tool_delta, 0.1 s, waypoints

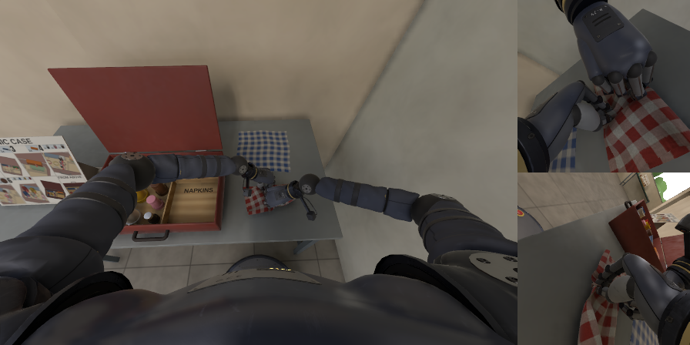R 59 707 281, -9 97 23, -97 -3 -25, 0, tips 14 37 125, 24 51 125, 6 52 127, -10 40 59, -21 40 53. L 33 710 355, 1 100 0, -99 1 -17, 0, tips 15 -35 125, 25 -48 125, 6 -49 125, -10 -43 56, -22 -42 51. Base. Head -3 58. Camera 726, 0 85 53, 100 0 0

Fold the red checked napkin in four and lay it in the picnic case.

R500499502500500500500t506538480i496485493m498481488r500501498l500500499 L500500504500500500500t505461481i493516492m499514491r500500500l500500500 B500500501 E500499
